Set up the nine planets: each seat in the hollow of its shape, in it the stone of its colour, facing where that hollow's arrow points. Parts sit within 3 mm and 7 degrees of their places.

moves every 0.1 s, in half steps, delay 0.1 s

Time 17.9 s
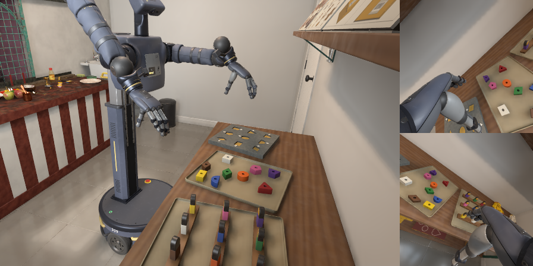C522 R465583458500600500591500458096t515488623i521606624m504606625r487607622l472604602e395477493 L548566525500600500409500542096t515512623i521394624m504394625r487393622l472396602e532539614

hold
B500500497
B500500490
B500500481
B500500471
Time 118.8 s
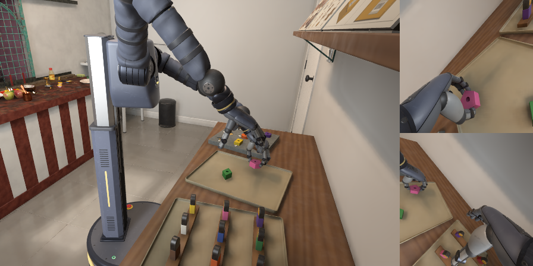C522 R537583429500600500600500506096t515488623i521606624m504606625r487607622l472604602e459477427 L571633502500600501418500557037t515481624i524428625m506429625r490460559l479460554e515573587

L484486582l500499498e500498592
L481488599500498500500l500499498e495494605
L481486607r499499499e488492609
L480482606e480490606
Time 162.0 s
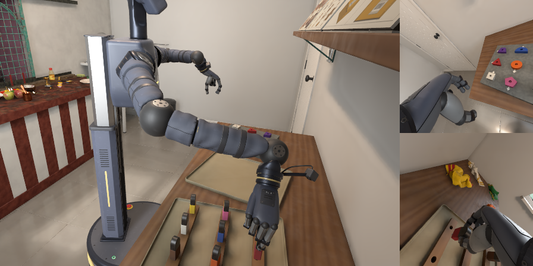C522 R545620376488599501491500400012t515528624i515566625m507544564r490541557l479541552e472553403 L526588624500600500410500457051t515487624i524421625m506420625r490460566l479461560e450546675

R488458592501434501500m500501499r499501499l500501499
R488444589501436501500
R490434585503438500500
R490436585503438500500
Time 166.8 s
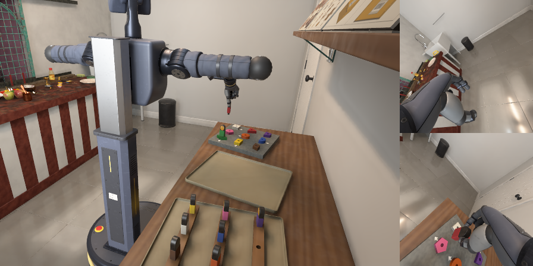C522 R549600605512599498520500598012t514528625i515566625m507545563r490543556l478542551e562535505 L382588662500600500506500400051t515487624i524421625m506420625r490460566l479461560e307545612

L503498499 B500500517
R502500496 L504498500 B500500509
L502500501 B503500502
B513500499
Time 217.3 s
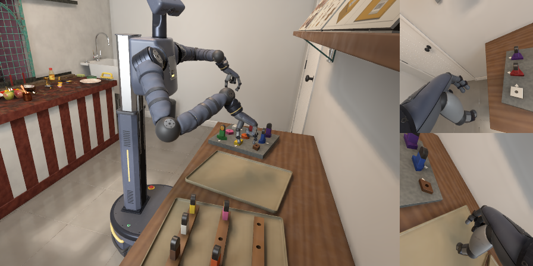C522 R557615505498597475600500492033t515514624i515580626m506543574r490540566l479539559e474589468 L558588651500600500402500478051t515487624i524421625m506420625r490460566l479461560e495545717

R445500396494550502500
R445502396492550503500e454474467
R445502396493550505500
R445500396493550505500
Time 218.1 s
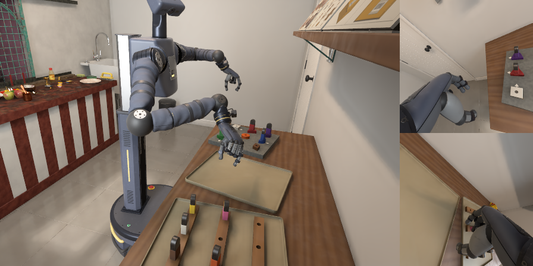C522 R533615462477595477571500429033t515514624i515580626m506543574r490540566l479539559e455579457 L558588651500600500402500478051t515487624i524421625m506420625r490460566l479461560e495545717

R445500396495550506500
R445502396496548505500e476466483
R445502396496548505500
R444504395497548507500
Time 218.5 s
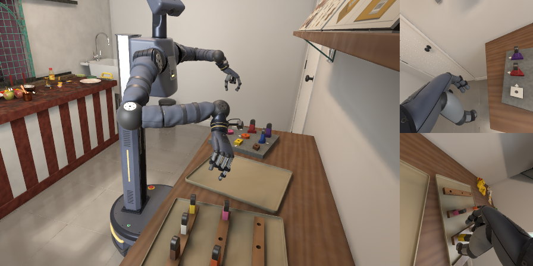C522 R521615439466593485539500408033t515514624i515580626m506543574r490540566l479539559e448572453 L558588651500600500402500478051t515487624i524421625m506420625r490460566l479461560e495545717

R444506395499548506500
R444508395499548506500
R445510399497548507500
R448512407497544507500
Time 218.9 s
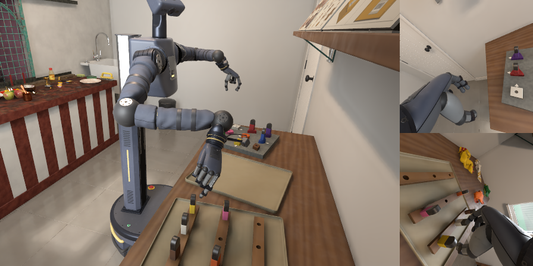C522 R506617414459591501498500400033t515514624i515580626m506543574r490540566l479539559e447569452 L558588651500600500402500478051t515487624i524421625m506420625r490460566l479461560e495545717

R456510418499538506500
R469510443500526503500
R482510468498514501500
R492508486
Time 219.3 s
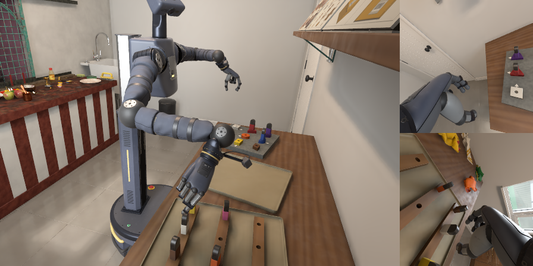C522 R499619401458590510477501403033t515514624i515580626m506543574r490540566l479539559e450570452 L558588651500600500402500478051t515487624i524421625m506420625r490460566l479461560e495545717

R499506496
R502504499498500501500
hold
R501500502500500500500
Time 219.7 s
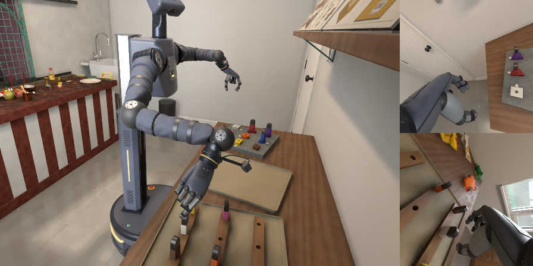C522 R499620400457590510476499403033t515514624i515580626m506543574r490540566l479539559e451570453 L558588651500600500402500478051t515487624i524421625m506420625r490460566l479461560e495545717

hold
hold
hold
R500508500500498500500t500505500i500495500
R501518502500496500500
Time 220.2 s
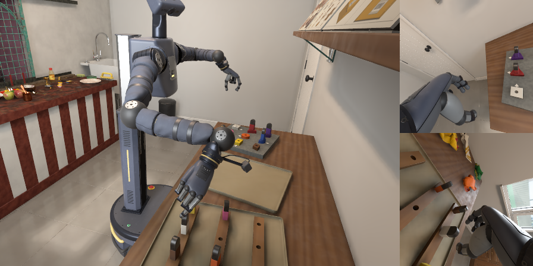C522 R499621400457590510477500403031t515515624i515579626m506543574r490540566l479539559e451571453 L558588651500600500402500478051t515487624i524421625m506420625r490460566l479461560e495545717

R501528502t500505500i500494500
R501534502500498500500t500504500i500494500
R501532502t500504500i500494500m500500501
R500526500t500504500i500493500
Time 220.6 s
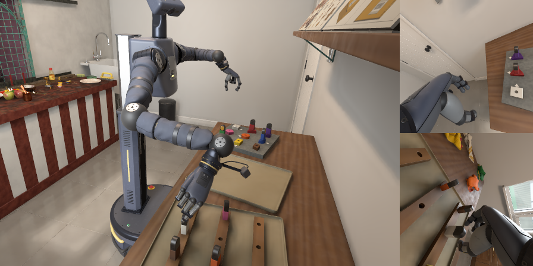C522 R499627401457590509478500402022t515521624i515571626m506543574r490540566l479539559e452574454 L558588651500600500402500478051t515487624i524421625m506420625r490460566l479461560e495545717

R500518500t500504500i500493500
R500512500t500504500i500493500
Rt500504500i500493500
Rt500505500i500497499
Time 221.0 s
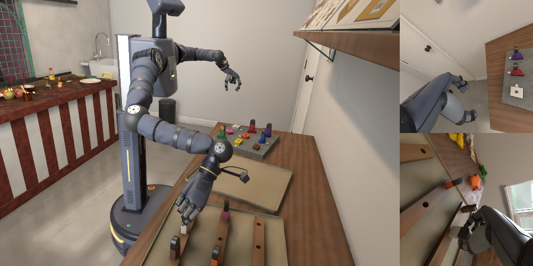C522 R499630400457590509478500402015t515524625i515565626m506543574r490540566l479539559e452575455 L558588651500600500402500478051t515487624i524421625m506420625r490460566l479461560e495545717

Rt500504499i501494498m500500499
Rt501510497i502488496m500500497r500501498l500501498
Rt502515496i503483495r500500497l501500497
R500500500t502516496i503483495m500500497l501500497
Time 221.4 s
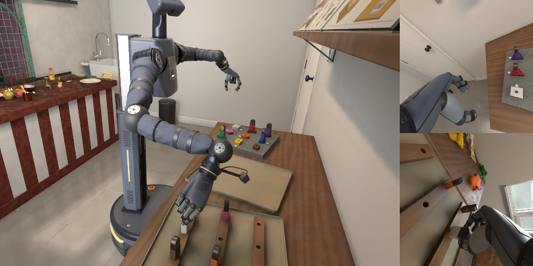C522 R499630400457590509479500402013t515525624i515563625m506543572r490541564l479539558e452575455 L558588651500600500402500478051t515487624i524421625m506420625r490460566l479461560e495545717

R500498500t501516496m500500497r500500497l501500497
R500490500500498497500m500500497r500500497
R500476503m500500497l500500498
R500450503m500500497r500500497l500500498e491472487
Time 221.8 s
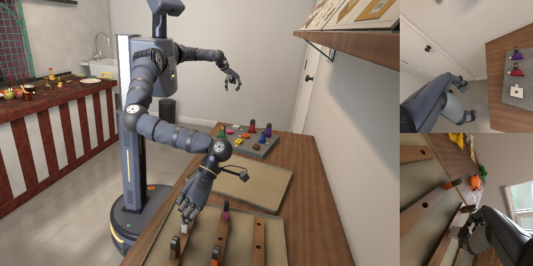C522 R499628400458590509479500402013t515525624i516563626m506544569r490540561l479539555e451573454 L558588651500600500402500478051t515487624i524421625m506420625r490460566l479461560e495545717

R502428506500498500500
R506416523500492500500t502516496m500500497r500501497l500501498
R511418543500486500500
R521432574501474502500m500500497l500501498
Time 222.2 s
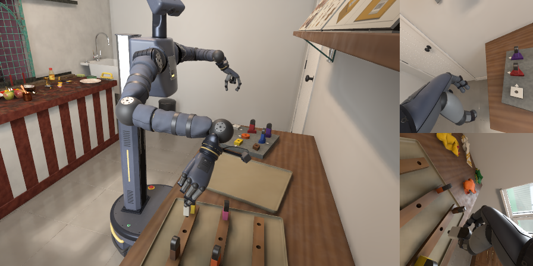C522 R500611405458591506485499401013t515525624i516563626m506544565r490541558l479540552e447565450 L558588651500600500402500478051t515487624i524421625m506420625r490460566l479461560e495545717

R530452604501464502500
R535470620500458500500m500501498r500501499l500501499e484468492
R536484626503454500500e498476494
R537492631503454500500e511510502
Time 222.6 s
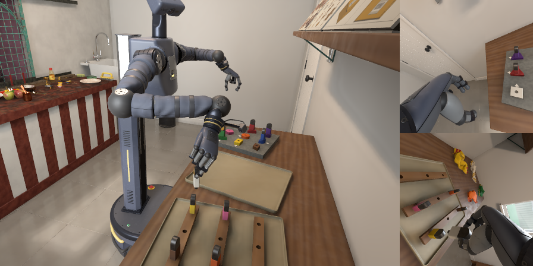C522 R507604426457590493512499401013t515525624i516563626m507544563r490541557l478541551e443560449 L558588651500600500402500478051t515487624i524421625m506420625r490460566l479461560e495545717

R539498630503454500500r499501499l500501500e525522504
R537500621502456499500e537502500
R534500613502460499500e546484496
R531500608503462500500e558478498
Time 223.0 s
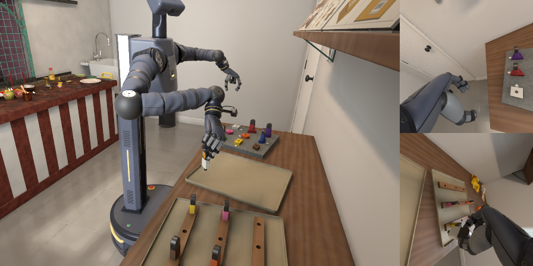C522 R515603453462590480545499411014t515525624i516563626m507545563r490542556l478542551e448561449 L558588651500600500402500478051t515487624i524421625m506420625r490460566l479461560e495545717

R531500608503462500500e567478501
R533500612502460499500e577478504
R535500620502456499500e594476514
R536500626500454500500e607476522
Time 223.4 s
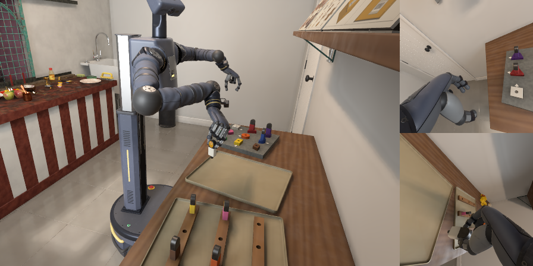C522 R522603477469590469570499428014t515525624i516563626m507545563r490542556l478542551e463557449 L558588651500600500402500478051t515487624i524421625m506420625r490460566l479461560e495545717

R536498626500454500500e612482536
R535498628503454500500e609492550
R535500628503454500500e605498557
R535500628500454500500e601506565
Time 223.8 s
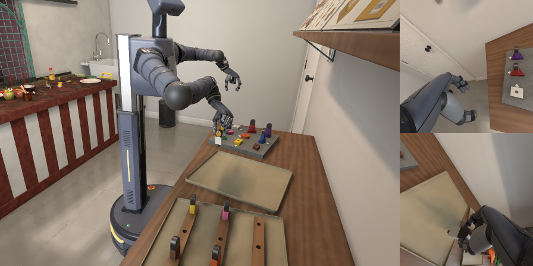C522 R531603508483590460592500461014t515525624i516563626m507545563r490542556l478542551e493554460 L558588651500600500402500478051t515487624i524421625m506420625r490460566l479461560e495545717

R536498626500454500500
R536498626502454499500t503517496r500501500
R534500626502452499500e570506578
R533498624500452500500e564496579
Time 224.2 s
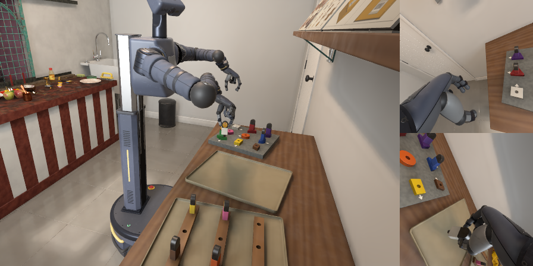C522 R540603536499590456600499496014t516525624i516563626m507545563r490543556l478542551e512556478 L558588651500600500402500478051t515487624i524421625m506420625r490460566l479461560e495545717

R533492624501454502500e556494578
R534486623503454500500e548488577
R535478620502454499500e541482571
R535478620502454499500e535480573
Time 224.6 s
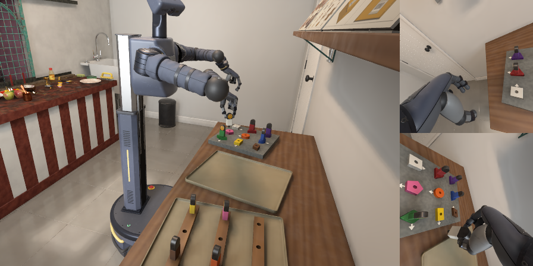C522 R548600564514590458595500531013t517525624i516563626m507545563r490543556l478542551e523553496 L558588651500600500402500478051t515487624i524421625m506420625r490460566l479461560e495545717

R535496620502456499500e528492571
R535520618502456499500e521504566
R534542613503456500500e513516567
R534554609503458500500e508524563
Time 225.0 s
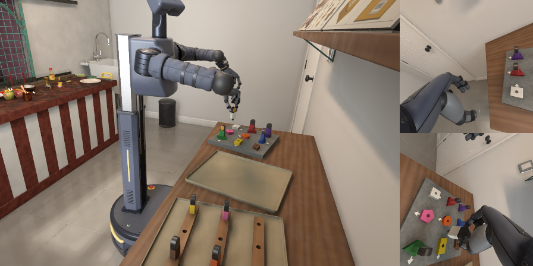C522 R556604591527590465579501561013t517525624i516563626m507545563r490543556l478542551e528553512 L558588651500600500402500478051t515487624i524421625m506420625r490460566l479461560e495545717

R532556607502458499500e504528561
R531548606502458499500e497540561
R529530592503464500500e490552551
R524516571504472499500e486552539
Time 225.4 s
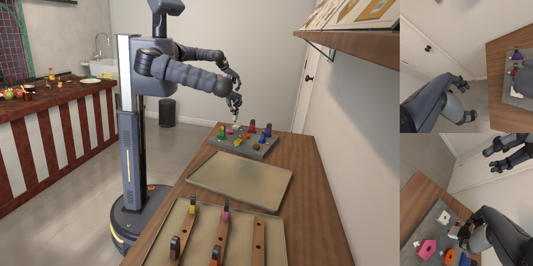C522 R562613612535590473560501580013t517525624i516563626m507545563r490543556l478542551e529558523 L558588651500600500402500478051t515487624i524421625m506420625r490460566l479461560e495545717

R515514541503482498500e488540521
R506514515502492499500e489532508
R504514502e490526500
R502512499e492520499
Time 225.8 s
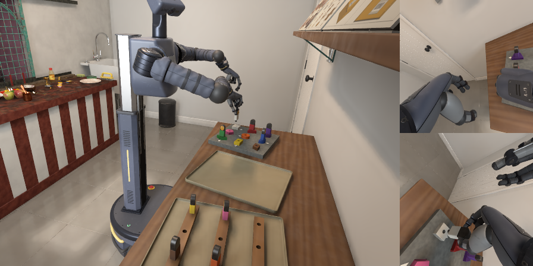C522 R564616620538590477551500586013t517525624i516563626m507545563r490543556l478542551e526567530 L558588651500600500402500478051t515487624i524421625m506420625r490460566l479461560e495545717

Re495512496
hold
Rt500516496
hold
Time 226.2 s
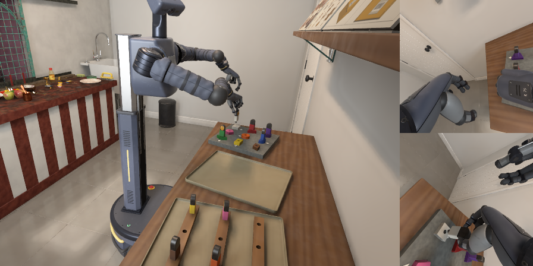C522 R565618620538590478551500586013t517525624i516563626m507545563r490543556l478542551e525570530 L558588651500600500402500478051t515487624i524421625m506420625r490460566l479461560e495545717

hold
R503502498500498500500
R506504498
R506506498498498501500
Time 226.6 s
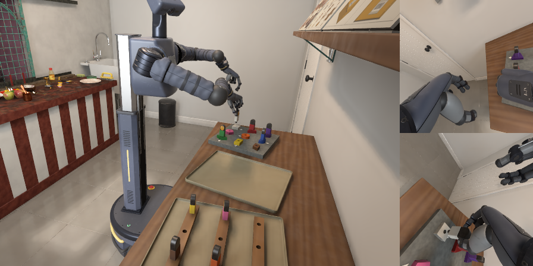C522 R565618620538590478550500587013t516525624i516563626m507545563r490543556l478542551e525570529 L558588651500600500402500478051t515487624i524421625m506420625r490460566l479461560e495545717

R504510499498496501500
R504514499
R502518499
R499516498
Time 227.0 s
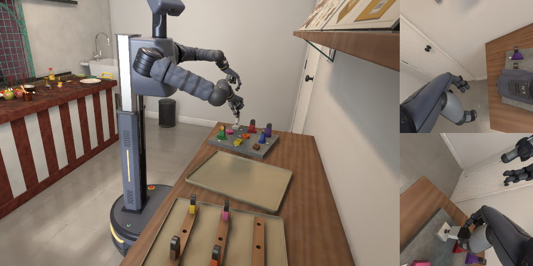C522 R566621620538590478548501588013t516525624i516563626m507545563r490543556l478542551e525570530 L558588651500600500402500478051t515487624i524421625m506420625r490460566l479461560e495545717

R500512500e492518503
R500510500e490524503
R500510500e490522503
R499510498
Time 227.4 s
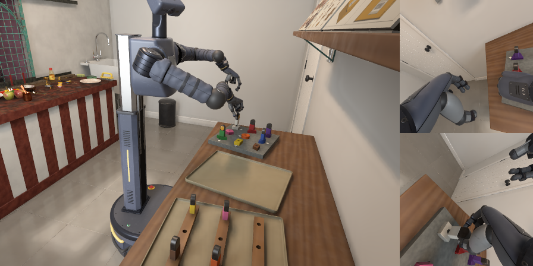C522 R566624620538590478548501588013t516525624i516563626m507545563r490543556l478542551e523575530 L558588651500600500402500478051t515487624i524421625m506420625r490460566l479461560e495545717

R499510498
R500508500
R500506500
hold
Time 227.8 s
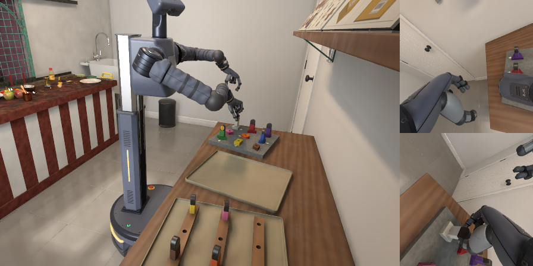C522 R566626620538590478548501588013t516525624i516563626m507545563r490543556l478542551e522576530 L558588651500600500402500478051t515487624i524421625m506420625r490460566l479461560e495545717

hold
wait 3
Rt501508498i501492498
R500498500t501500500i500499500
Rt500498500i500501500
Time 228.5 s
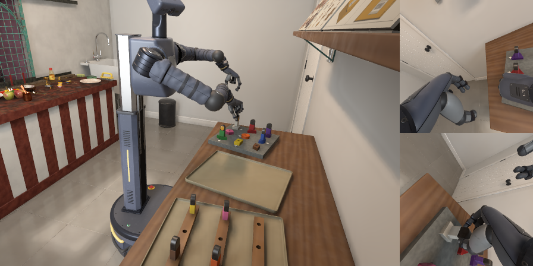C522 R566626620538590478548501587014t516525624i516564626m507545563r490543556l478542551e522576530 L558588651500600500402500478051t515487624i524421625m506420625r490460566l479461560e495545717

R500494500t500497500i500503500
R500486500t500497500i500504500
R499476498t500493500i500510500m500499503r500499502l500499501
R499462498t499490500i499513499m500499506r500500504l501498505
